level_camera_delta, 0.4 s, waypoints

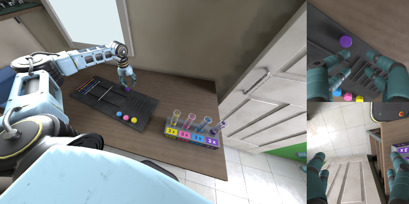R 466 316 4, 0 100 0, -90 0 44, 112, tips 19 -66 131, 19 66 131, -19 66 131, -19 -66 131. L -160 471 500, 5 100 -3, 99 -4 15, 26, tips 19 21 131, 19 -21 131, -19 -21 131, -19 21 131. Base. Head 26 53. Camera 567, 0 80 59, 100 0 0

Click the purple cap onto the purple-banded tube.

R500500500 L467531522502484505501t500500500i500500500m500500500r500500500 B500500500
